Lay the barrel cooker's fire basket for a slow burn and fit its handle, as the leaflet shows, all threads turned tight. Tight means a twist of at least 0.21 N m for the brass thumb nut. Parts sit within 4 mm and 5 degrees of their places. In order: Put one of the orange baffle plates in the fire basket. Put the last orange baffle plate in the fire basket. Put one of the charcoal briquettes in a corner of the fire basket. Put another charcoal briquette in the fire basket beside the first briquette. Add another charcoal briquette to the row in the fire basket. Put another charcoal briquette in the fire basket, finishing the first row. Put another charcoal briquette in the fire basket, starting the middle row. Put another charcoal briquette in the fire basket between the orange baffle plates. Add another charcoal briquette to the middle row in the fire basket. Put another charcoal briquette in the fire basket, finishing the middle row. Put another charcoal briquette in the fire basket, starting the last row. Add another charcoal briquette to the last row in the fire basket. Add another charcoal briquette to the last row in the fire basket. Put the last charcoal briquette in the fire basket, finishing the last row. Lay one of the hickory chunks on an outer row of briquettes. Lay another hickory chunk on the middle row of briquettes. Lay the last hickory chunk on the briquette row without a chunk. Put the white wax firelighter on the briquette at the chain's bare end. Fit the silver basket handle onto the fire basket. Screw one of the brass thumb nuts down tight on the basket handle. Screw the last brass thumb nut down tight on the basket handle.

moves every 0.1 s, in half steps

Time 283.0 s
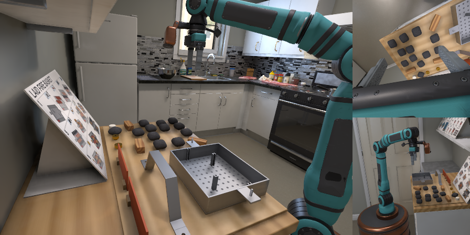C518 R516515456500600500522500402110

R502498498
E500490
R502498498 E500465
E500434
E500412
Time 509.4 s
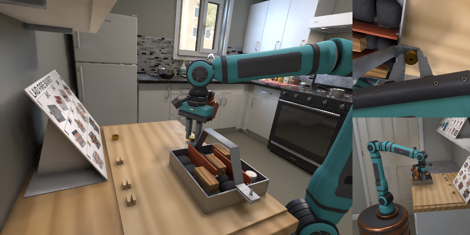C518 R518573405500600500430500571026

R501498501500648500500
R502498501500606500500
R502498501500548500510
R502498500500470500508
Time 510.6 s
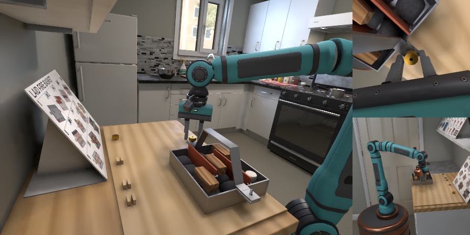C518 R518573405500600500400500506034

R502498500500340500500
R502498500500340500500
R502498501500340500500
R503498499500340500500
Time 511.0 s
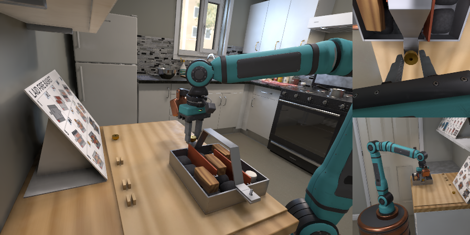C518 R518573405500600500428500430034

R503496500500340500500
R503496501500340500500
R503496501499340503500
R502498500498340500500
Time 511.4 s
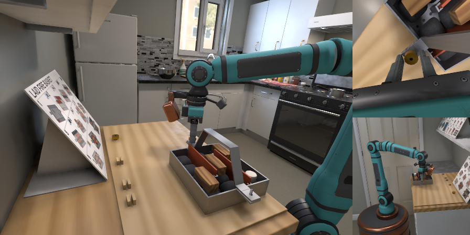C518 R518573405500600500503500400034

R502498500500340500500
R502498500500356500500
R502498501500400500500
R503498500500444500500
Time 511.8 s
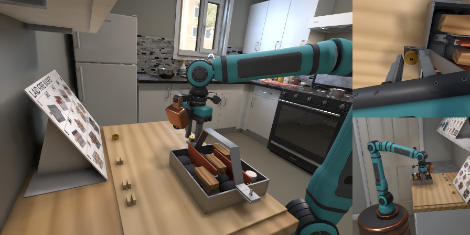C518 R518573405500600500566500425034

hold
hold
hold
hold
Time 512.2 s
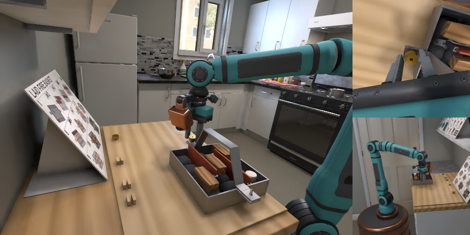C518 R518573405500600500578500437034

R502498499498546501478
R502498499498592501500
R502498499500634500500
R501498501500650500500
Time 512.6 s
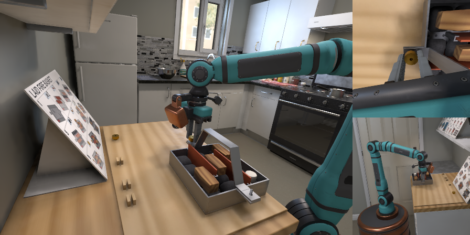C518 R518573405500600500552500415026

R502498501500658500500
R502498501499660502500
R502498500500660500500
R502498500500660500500
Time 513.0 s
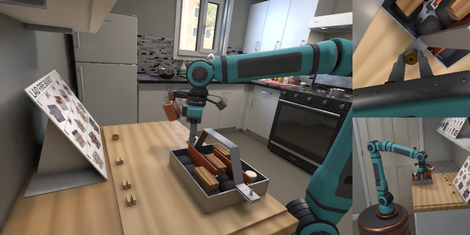C518 R518573405500600500483500401026

R502498499500660500500
R502498499500660500500
R501498502500660500500
R502498501500660500500
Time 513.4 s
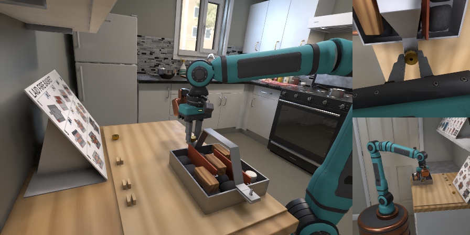C518 R518573405500600500411500455026

R502498501500660500500
R502498501500660500500
R502498500500660500500
R502498500500660500500
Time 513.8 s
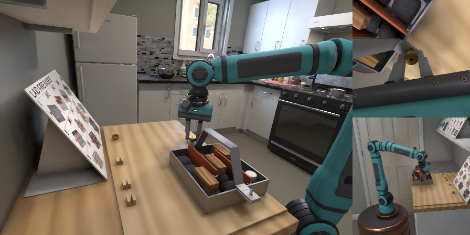C518 R518573405500600500403500525026

R503498501500660500500
R503498501500660500500
R501498501500650500500
R502498501500610500500
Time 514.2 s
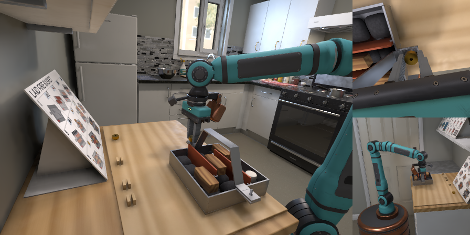C518 R518573405500600500462500593026

R502498501500554500510
R502498500500478500507
R502498500500414500500
R502498500500372500500
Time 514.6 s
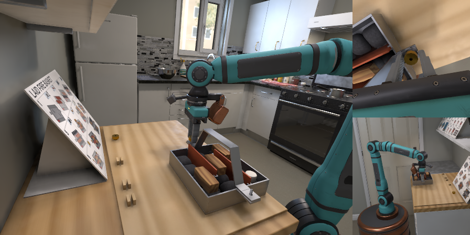C518 R518573405500600500471500596033

R502498499502350501500
R503498499502344501500
R503498500502340501500
R502498499500340500500
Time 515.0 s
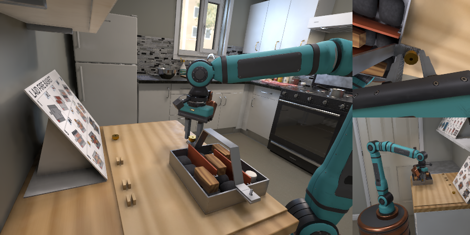C518 R518574405500600500412500548033

R502498499500340500500
R502498499500340500500
R502498500500340500500
R502498500500340500500
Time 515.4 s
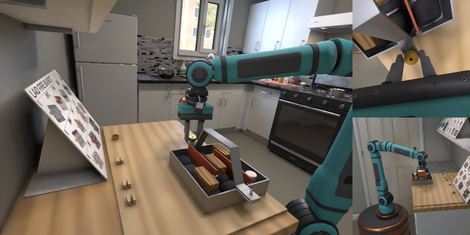C518 R518574405500600500403500477033

R502498501500340500500
R503498499500340500500
R503496500499340501500
R502496499498340501500
